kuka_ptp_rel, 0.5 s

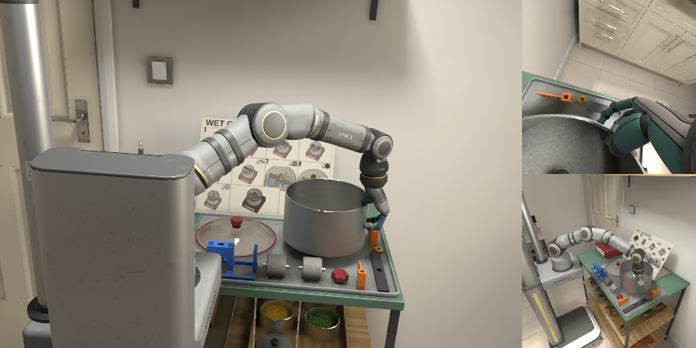R joints 44 57 -18 55 15 65 62, 422 -429 925, 35 45 -82, -39 -73 -56, 2, tips 15 38 99, 27 50 102, 1 55 100. Torso joints 579. Base. Camera -789 -238 1506, 93 6 -37, 8 -100 4

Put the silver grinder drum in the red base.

PTP_REL {A1 -6.60, A2 -11.03, A3 -0.95, A4 11.17, A5 -1.97, A6 -0.09, A7 3.11}
GRIP(0.0)
